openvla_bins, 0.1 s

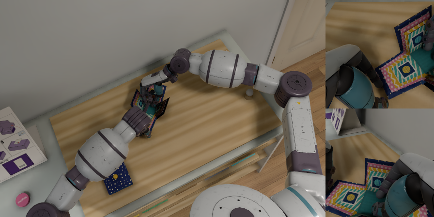R -56 -26 1475, -7 82 56, -95 -22 21, 2, tips 22 42 153, 24 75 155, 9 54 93. L -83 109 1409, 46 42 78, 85 7 -53, 12, tips 21 -35 153, 23 -81 155, 9 -55 93. Base. Camera 1342, -9 -44 -90

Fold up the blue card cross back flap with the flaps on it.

128 128 128 128 128 128 11 128 128 128 128 128 128 128 128 128 128 126 126 128 128 128 28 128 128 128 128 128 128 128 128 128 128 128 128
